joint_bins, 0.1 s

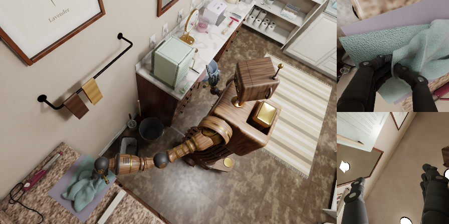R joints -40 16 136 13 58 -47, 314 -254 1057, 43 9 90, -75 58 31, 126, tips 0 -75 145, 23 74 147, 0 74 147, -23 74 147. L joints 50 56 45 24 -90 -151, 522 827 886, 12 31 -94, 34 88 33, 2, tips 0 12 146, 23 -8 146, 0 -8 147, -23 -5 146. Torso joints 620. Camera 197 712 2105, 16 -40 -90, -82 -56 10

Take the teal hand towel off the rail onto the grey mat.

128 128 128 128 128 128 255 128 128 128 128 128 128 128 128 128 128 128 128 127 128 132 128 126 131 0 128 128 128 128 128 128 128 128 128 128 128 128 128
